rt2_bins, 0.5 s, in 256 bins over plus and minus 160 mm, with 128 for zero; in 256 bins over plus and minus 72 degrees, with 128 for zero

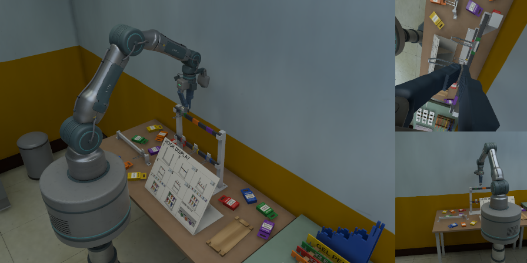R 588 -146 423, -9 3 -100, 94 -33 -10, 3. Base. Camera -685 -928 1240, 73 41 -55, 50 -87 1

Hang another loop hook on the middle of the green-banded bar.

0 130 92 111 125 121 128 255 128 128 128
